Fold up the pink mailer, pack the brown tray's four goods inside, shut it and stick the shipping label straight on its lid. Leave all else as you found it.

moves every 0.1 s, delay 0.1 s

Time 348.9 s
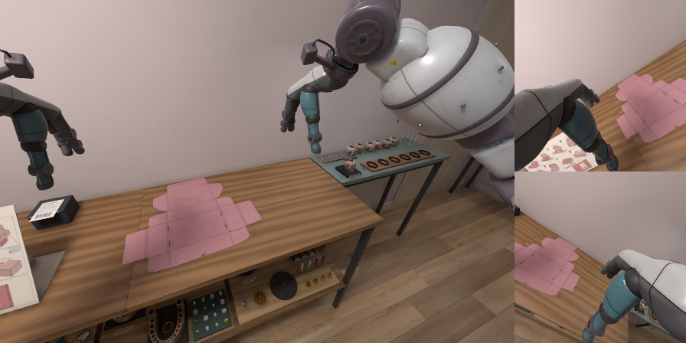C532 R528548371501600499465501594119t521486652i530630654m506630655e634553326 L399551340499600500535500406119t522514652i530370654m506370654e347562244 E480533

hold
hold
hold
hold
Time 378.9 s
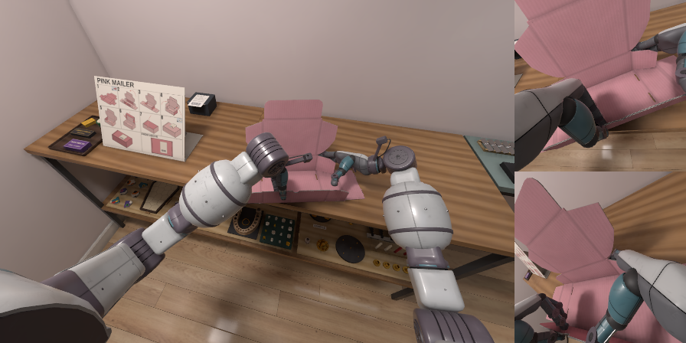C549 R558641374411540478495538592119t521455630i530660630m506660631e602637253 L522644355523594475508473404000t522463653i527446652m506442652e419637296 E514549

R489507493512512497500
R492507494514509498500
R495507497511505499500
R498508499507502500500
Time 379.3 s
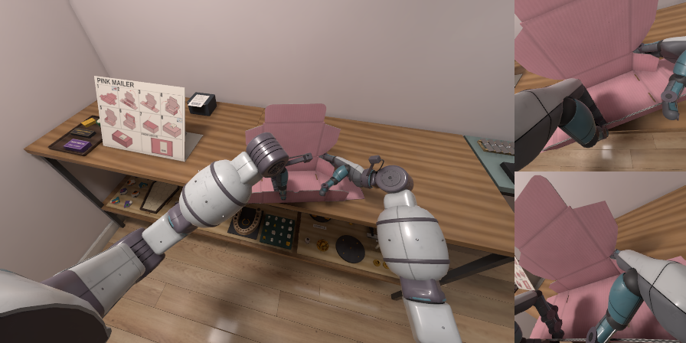C549 R553643372412547500511521597119t521455630i529660630m506660631e597645238 L522644355523594475508473404000t522463653i527446652m506442652e419637296 E514549

R500509500506500500500 L500506500
R500511500506500500500
R500510501505500500500t495501501i501499501
R499509501t492502501
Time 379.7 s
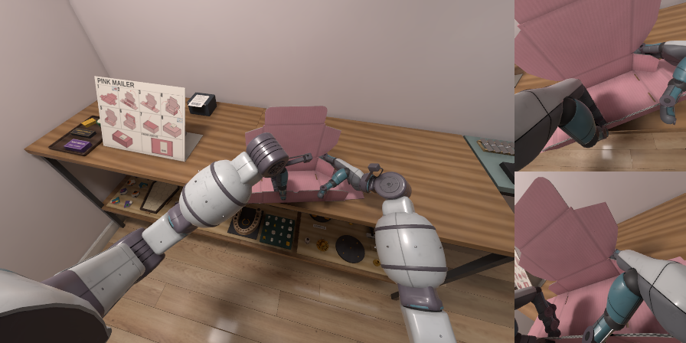C548 R554644372412547503511514598119t529454629i530660630m506660631e595647235 L522644355523594476508473404000t522463653i527446652m506442652e419637297 E514549

hold
Rt489502501
Rt488503501 Lt504481495i502507497m500504498
Rt487503501 L500505500t501493498i501502499m500501499
Rt485503501 L500503501t500501500i499500500m500499500
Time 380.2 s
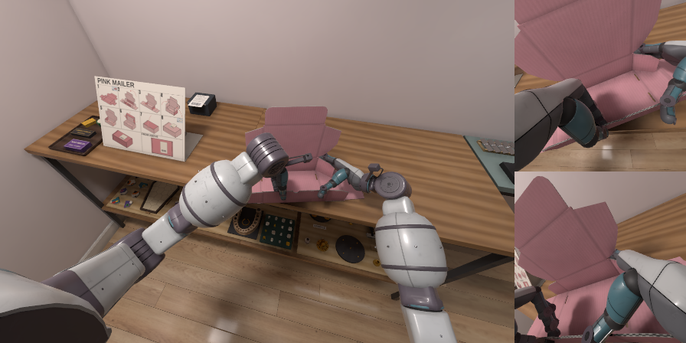C548 R554644372412547503511514598119t528454629i530660630m506660631e595647235 L522644355523594476508473404000t522463653i528446652m506442652e419637297 E514549

Rt484504501 L501502501i499499500
Rt483504501m501500501 L501500501m500499500
R499509502504500501500t482504501 L501499500t500500499i499499500m500499500
Rt482505500 L501497500t500502499i498492502m500496500
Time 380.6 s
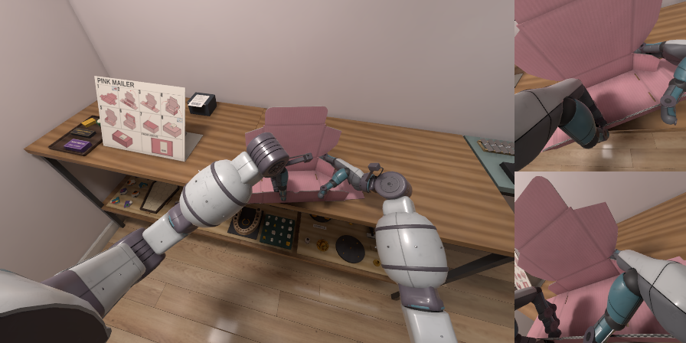C548 R554644372412547503511515598119t526454629i530660630m506660632e596647234 L522644355523594475509473404002t522466653i527446652m506441652e419637297 E514549

Rt482505501 L501494499t500505500i498486501m500490501
Rt482505501m500499500 L500490499t500507500i500476500m500484501e500496505
L499482500t500508500i501474499m500484501e501494509
Rt483505501m499500499 L496473502500500499500t500508500i502480501m500483501e501492512
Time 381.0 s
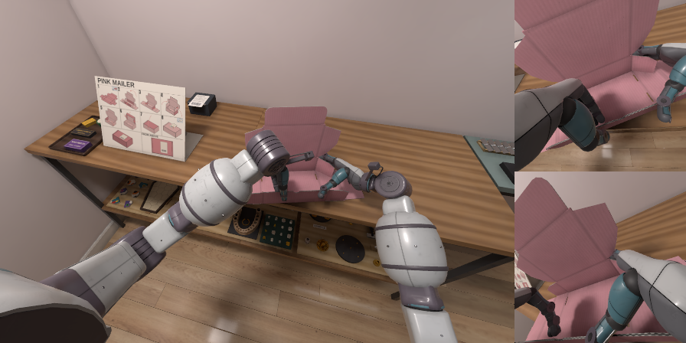C548 R554644372412547503512516598119t523455629i530660631m506660632e596647235 L522640354523594475509473404024t522472653i526428652m506428653e420637298 E514549

L481469508503502497500t500509500i503487502m500485501
Rt483506501 L463473514506503496500t500510501i503490502m500486501
Rt482506501 L450483520510505493500t500511501i502490501m500488501
L446493525513506491500i501492500m500491500
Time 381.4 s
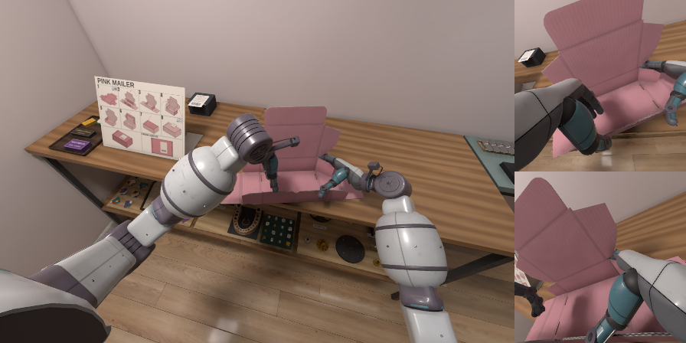C548 R553644372412547503512516598119t522455629i530659631m506660631e595647235 L511628357527595481504479402055t522483653i529408655m506409654e413633300 E514549

L444498526514507490500t500503500
Ri500500499 L445499527514507489500t500500499
L447501531513507489500t500498499
L452505536511506489500t500498500
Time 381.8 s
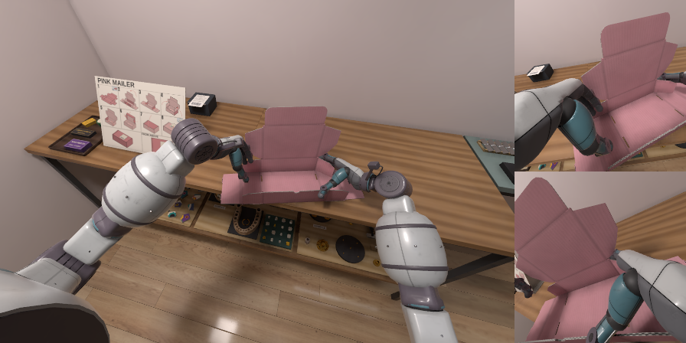C548 R554644372412547503512516598119t521455629i530659630m506660631e596646235 L488626368539592497492500400065t522488653i530402654m506402654e385628284 E514549

Rt484507502i500501500 L464514544506505490500t500497500
L479524548502503492500t500497500
L497534536500501495500t500497500
L510540517
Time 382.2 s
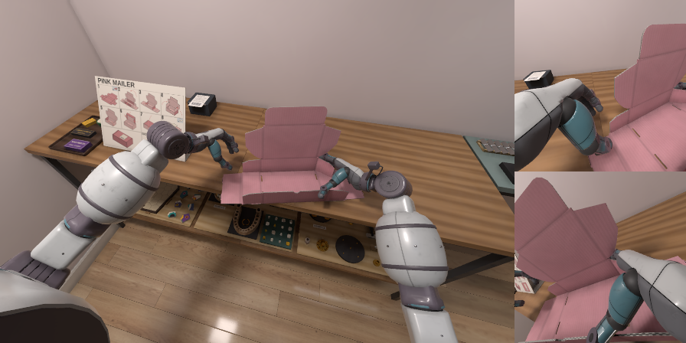C548 R554644372412547503512516598119t521455629i530661630m506660631e596646235 L476632386550587500486508401062t522484653i530402654m506402654e373623276 E514549

Ri500499501 L512533506
Rt485507502 L508521503
L505511502
Rm501499501
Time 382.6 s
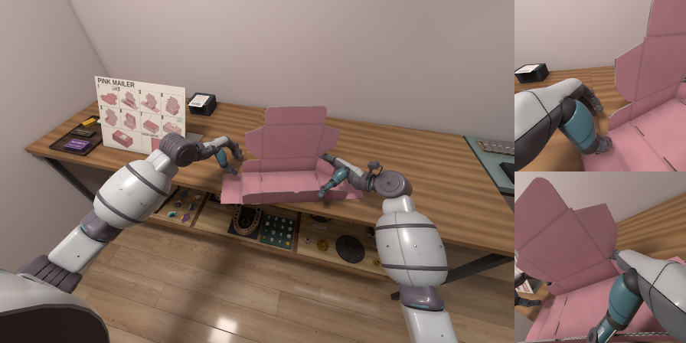C548 R554644372412548503512516598119t521455629i530660630m506660631e596646235 L479643388551586500486509401061t522483653i530402654m506402654e378628276 E514549

Rt485507503
hold
Rt485508503
hold
Rm499500500 L501502502
Rm499501500 L501503503
hold
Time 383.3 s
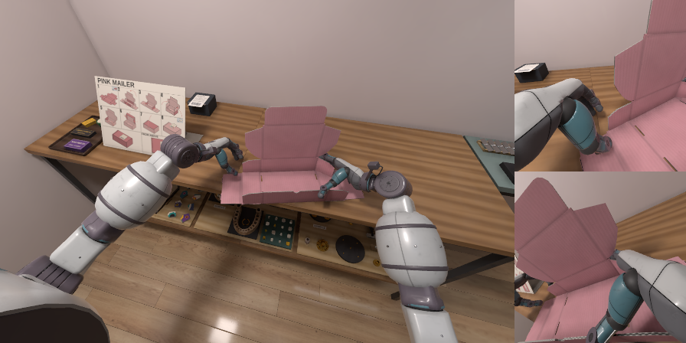C548 R554644372412548503512516598119t521455629i530660631m506660632e596646235 L480644388551586500486509401061t522483653i530402654m506402654e379628275 E514549

Ri501499500
L501501502
hold
R500511501 L505502499
R500510499504499501500 L513505491500499500500
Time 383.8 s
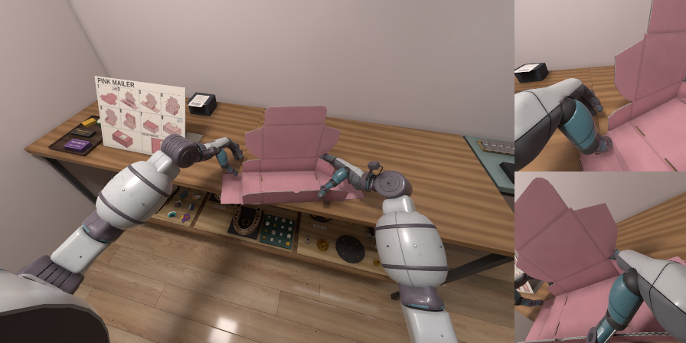C548 R554644372412548503512516598119t521455629i530659630m506661632e596646235 L480644388551586500486509401061t522483653i530402654m506402654e379628275 E514549

Rt485509504i500501500 L518505480500498501500
R500510499t485508503m500500499 L516501466500499503500
L517497459502501506500
Rm500499500 L526498462505505509500
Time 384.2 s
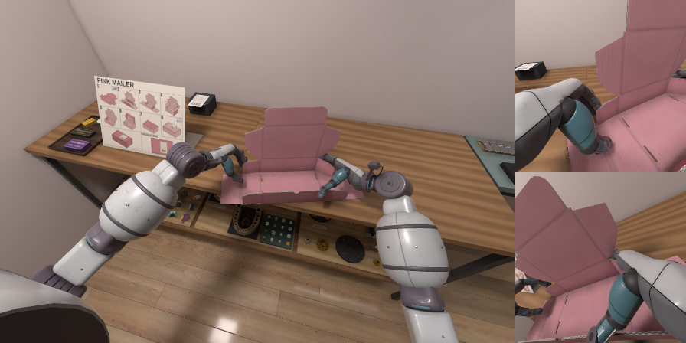C548 R553644371412548503512517598119t521456630i530660630m506661631e596646234 L486644377548588502487509401061t522483653i530401654m506402654e381632270 E514549

R500510502504499502500t486507503m500499500 L536499471508509511500
L541499485510511511500
R500510502t487507503 L540501496511510509500i500501500
L536503504513508508500e520506514
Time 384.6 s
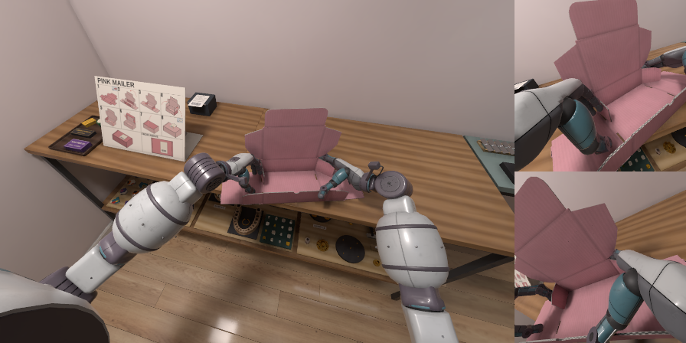C548 R553643371412547503512517598119t520456630i530660630m506660631e596646234 L500643367535593509474519405061t522483653i530402654m506402654e386635270 E514549

Rm500500501 L530504508513506506500e518506510
L522503511510503504500
L515502510506500502500
Rt488507503 L507500506m500499501
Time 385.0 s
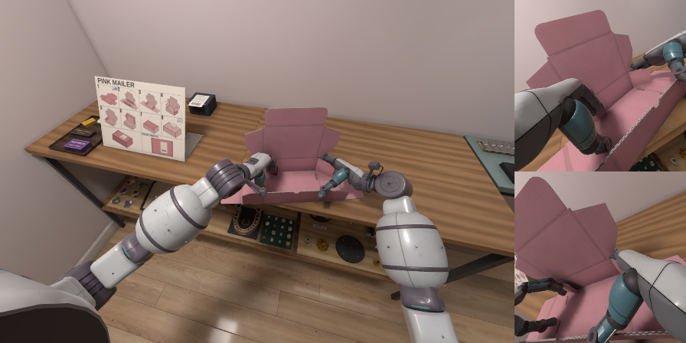C548 R553644371412547503512517598119t520456630i530660630m506661631e596646234 L511644371528593523466532412060t522483653i530402654m506402654e394638275 E514549

Ri500499501 L501490499500499500500
Rt488506503 L496468492500496498500
L489457484497491496500
Ri500499500 L476468476489487497500
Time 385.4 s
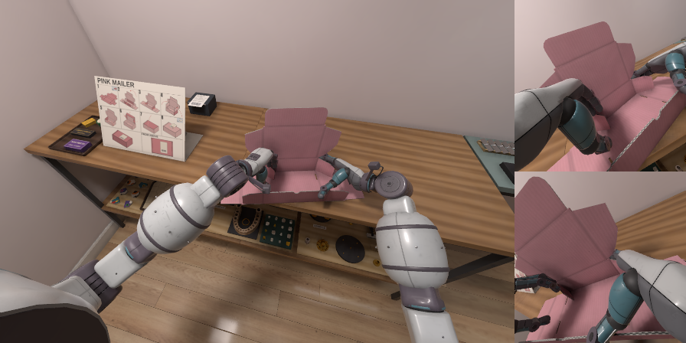C548 R554644371412547503512517598119t521456630i530660630m506660631e596646234 L511635369529592525471533410061t522483653i530402654m506402655e397639276 E514549

Rm500499500 L465487470485485498500
Ri500499500 L458503467487486497500
L461517469494487496500e475503451
Rt488507503 L474533478505486497500e482508435
